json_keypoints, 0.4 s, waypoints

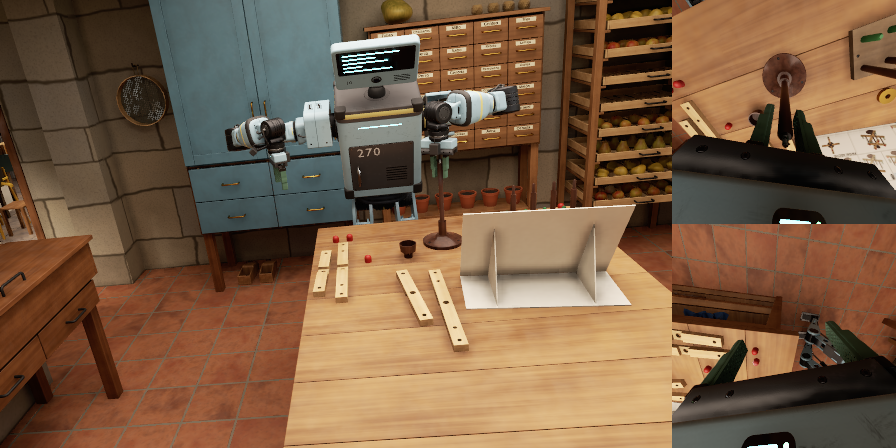R 313 -394 1027, 0 0 -100, -94 -34 0, 110. L 487 177 1054, -1 0 -100, 53 85 0, 28. Base. Camera 2177 -84 1567, -93 -6 -36, -2 99 -11
{"right": {"points": [313.1, -394.3, 1147.1, 374.2, -372.1, 1027.1, 252.0, -416.4, 1027.1]}, "left": {"points": [487.6, 176.3, 1174.0, 499.6, 196.9, 1053.9, 474.3, 156.3, 1054.0]}, "base": [0.0, 0.0, 0.000]}

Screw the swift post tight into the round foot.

{"right": {"points": [313.2, -394.5, 1147.1, 374.2, -372.2, 1027.1, 252.0, -416.6, 1027.1]}, "left": {"points": [487.7, 177.2, 1174.3, 477.5, 198.7, 1054.3, 496.6, 154.9, 1054.4]}, "base": [0.0, 0.2, 0.000]}
